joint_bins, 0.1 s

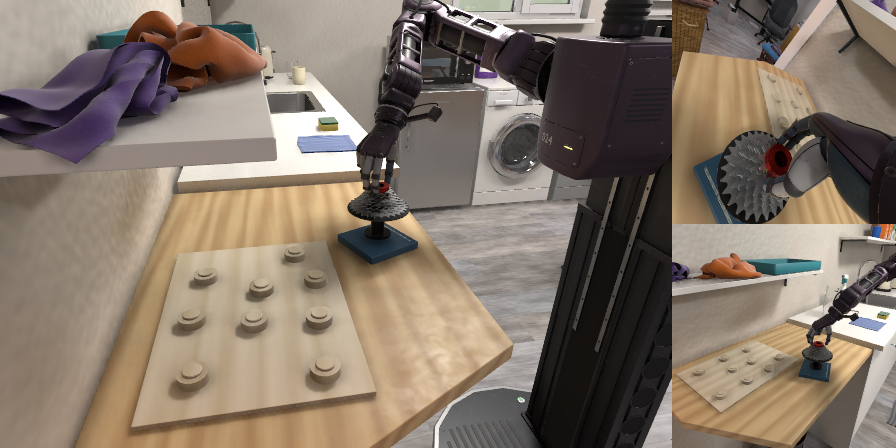R joints 123 51 -135 131 64 -32 46, 419 -100 1017, 1 1 -100, 69 73 1, 47, tips 12 9 105, 20 68 105, 5 69 105, -8 33 56, -18 32 49. Torso joints 703. Base. Camera 643 704 1335, -15 -89 -44, -99 17 0

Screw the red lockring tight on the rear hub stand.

122 131 135 119 176 127 61 148 128 128 128 128 128 128 128 128 128 128 128 128 128 128 128 128 128 128 128
